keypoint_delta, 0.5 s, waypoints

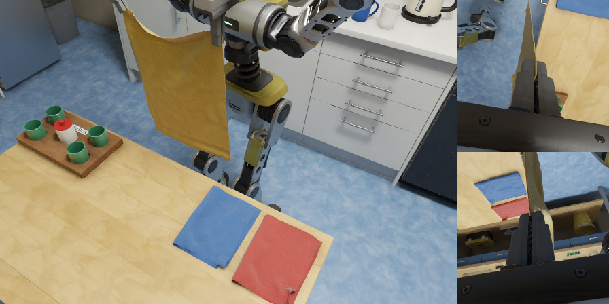R -276 408 918, 43 86 -26, 51 0 86, 2. L -21 419 768, 0 100 0, -51 0 -86, 2. Base. Camera 1691, 1 72 69, 100 -1 0

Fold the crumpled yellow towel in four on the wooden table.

R500500500502500504498500496 L500500500502500504498500497 B500500500
